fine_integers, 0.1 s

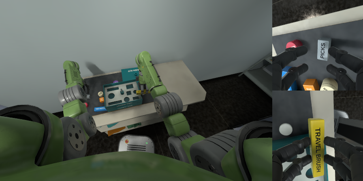R 475 -25 176, -31 -8 -95, -92 -22 32, 19, tips 18 -18 146, 18 17 146, -18 17 146, -18 -18 146. L 468 485 85, -32 -4 -95, 94 8 -32, 35, tips 18 25 146, 18 -25 146, -18 -25 146, -18 25 146. Base. Camera 103 8 782, 52 3 -85, 7 -100 0
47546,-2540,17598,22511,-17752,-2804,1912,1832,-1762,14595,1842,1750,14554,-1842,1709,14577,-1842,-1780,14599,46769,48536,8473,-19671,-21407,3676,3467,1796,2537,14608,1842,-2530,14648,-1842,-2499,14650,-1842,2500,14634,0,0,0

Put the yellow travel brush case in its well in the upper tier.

45795,2863,18131,22647,-17513,-2948,431,1832,-841,14226,1842,516,14123,-1842,347,14078,-1842,-359,14056,46799,48756,8042,-19683,-21385,3527,3494,1796,2524,14606,1842,-2522,14654,-1842,-2509,14644,-1842,2510,14629,3,-8,-5
